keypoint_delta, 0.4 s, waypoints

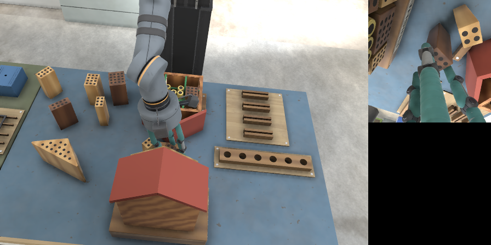R 11 748 430, 21 97 -12, -87 24 43, 49. Base. Camera 1666, 5 81 58, 100 -6 0

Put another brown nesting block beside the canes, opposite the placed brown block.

R497402513493503507509498496
